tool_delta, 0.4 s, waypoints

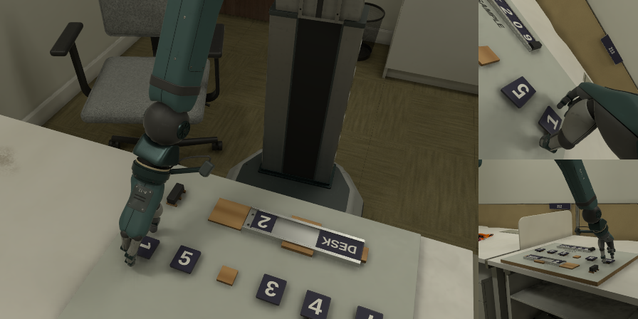R -178 650 436, -15 99 6, -36 0 -93, 42, tips 15 8 124, 15 85 125, 6 43 74. Camera 689, 0 70 71, 100 0 0

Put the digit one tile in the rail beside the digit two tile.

R501500507500500500494t500504500i500494500m500500499
